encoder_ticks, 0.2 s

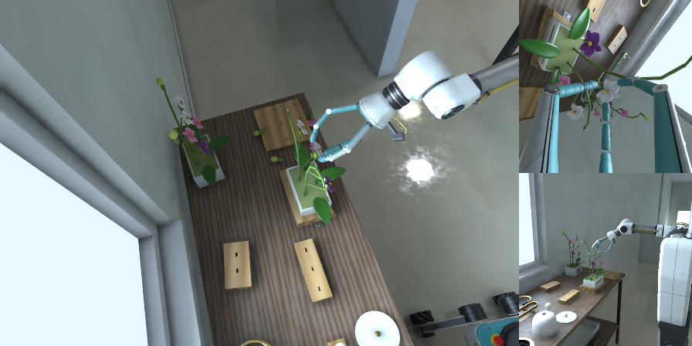R joints 79 90 -77 103 80 -43 11, 642 -597 316, 75 5 -66, 66 7 75, 48, tips 0 -25 199, 29 17 200, -28 17 199. Torso joints 403. Base. Camera 813 -158 1079, 0 -48 -88, -98 19 -10
2951,3074,1170,3218,2962,1555,2177,48,0,-25,199,29,17,200,-28,17,199,403,0,0,2048

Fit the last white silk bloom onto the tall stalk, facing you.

2954,3075,1174,3216,2968,1548,2173,33,0,-24,199,26,14,200,-25,15,199,403,0,0,2048
